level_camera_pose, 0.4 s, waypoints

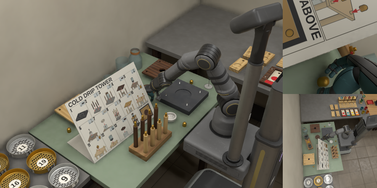R 24 1216 1450, 10 97 24, -91 0 41, 34, tips 13 16 105, 21 62 106, 6 63 105. Base. Camera 1237, 0 63 77, 100 1 0
R506804613510597524409500541034t500500500i500500500m500500500 B500500500

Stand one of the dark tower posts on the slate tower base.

R506767613507597522406500533033
